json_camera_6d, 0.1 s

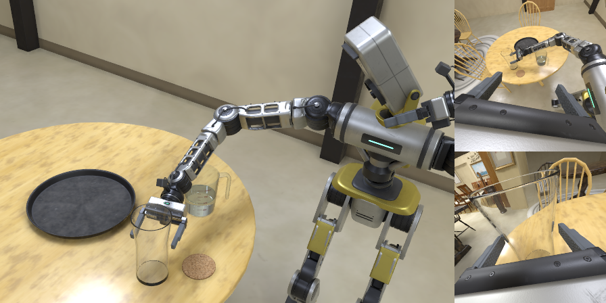R -204 241 1349, -28 70 -65, -96 -21 19, 110. L 399 -74 1157, -82 25 51, 49 -14 86, 110. Camera 1852, 7 -83 -55
{"right": {"position": [-0.204, 0.241, 1.349], "rotation": [0.003, -0.678, -0.735, -0.960, -0.208, 0.189], "gripper": 0.110}, "left": {"position": [0.399, -0.074, 1.157], "rotation": [-0.284, -0.959, 0.006, 0.491, -0.140, 0.860], "gripper": 0.110}}

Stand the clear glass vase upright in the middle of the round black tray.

{"right": {"position": [-0.207, 0.247, 1.337], "rotation": [0.001, -0.679, -0.735, -0.960, -0.208, 0.190], "gripper": 0.110}, "left": {"position": [0.399, -0.074, 1.157], "rotation": [-0.284, -0.959, 0.006, 0.491, -0.140, 0.860], "gripper": 0.110}}
